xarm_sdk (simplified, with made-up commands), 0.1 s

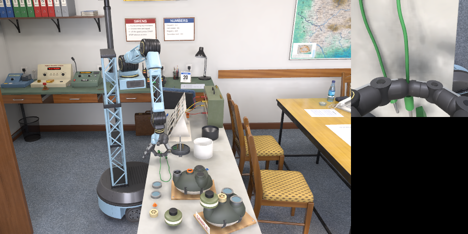R 172 -672 33, 1 0 -100, -93 37 0, 0, tips 0 -12 157, 30 109 169, 0 6 159, -30 111 168. Camera -158 -2461 1024, 22 90 -36, 97 -24 -2
arm.set_servo_cartesian([171.6, -671.8, 33.1, -179.8, 0.4, -111.4])
arm.set_gripper_position(0)
arm.move_thumb(0.0, -12.5, 156.7)
arm.move_index(30.3, 108.7, 169.3)
arm.move_middle(0.0, 5.9, 158.8)
arm.move_ring(-30.3, 111.2, 167.6)

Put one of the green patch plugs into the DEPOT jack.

arm.set_servo_cartesian([174.0, -677.7, 91.0, -175.7, -7.3, -111.6])
arm.set_gripper_position(1)
arm.move_thumb(0.0, -7.0, 154.2)
arm.move_index(30.3, 101.5, 173.7)
arm.move_middle(0.0, -3.1, 153.8)
arm.move_ring(-30.3, 103.1, 172.6)
